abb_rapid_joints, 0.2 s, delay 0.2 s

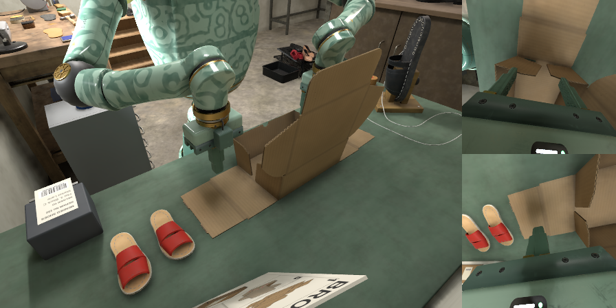R joints 53 38 -51 98 103 -127 88, 481 -234 116, 0 0 -100, -4 100 0, 0. L joints 78 27 -90 94 106 -101 10, 460 101 102, -4 0 -100, 100 2 -4, 85. Torso joints 346. Base. Camera 872 -437 502, -66 41 -63, 55 83 -5
T_ROB_R: MoveAbsJ [53.4,38.1,-51.3,97.5,103.4,-127.0,87.7], vmax, fine, tool0;
T_ROB_R: g_MoveTo 0.0;
T_ROB_L: MoveAbsJ [78.1,26.8,-90.1,94.1,106.0,-100.7,10.3], vmax, fine, tool0;
T_ROB_L: g_MoveTo 85.1;
Set_torso [346.2];
Set_base [0.0,0.0,0.0];

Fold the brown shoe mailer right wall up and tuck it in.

T_ROB_R: MoveAbsJ [43.3,42.1,-44.1,87.8,90.1,-112.9,64.3], vmax, fine, tool0;
T_ROB_L: MoveAbsJ [77.0,26.4,-90.1,92.5,105.7,-100.1,8.7], vmax, fine, tool0;
T_ROB_L: g_MoveTo 86.1;
